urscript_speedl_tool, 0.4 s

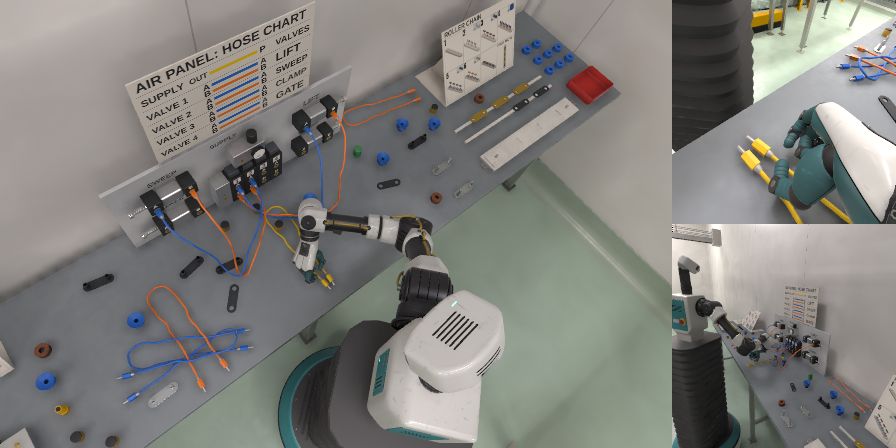R 103 1414 491, 39 90 -20, -47 0 -88, 7, tips 18 31 105, 18 63 107, 6 44 73, -10 40 65, -21 39 59. Base. Camera 2301, 10 90 43, 99 -11 0

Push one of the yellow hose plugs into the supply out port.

speedl(in_tool([-0.005, 0.005, 0.056, -0.08, 0.01, 0.17]), a=5)
rq_move(233)
set_thumb([0.000, 0.003, 0.000])
set_index([0.000, 0.000, -0.001])
set_middle([0.000, 0.001, -0.001])
set_ring([0.000, 0.000, 0.000])
set_little([0.000, 0.000, 0.000])
set_base([0.000, 0.000, 0.000])
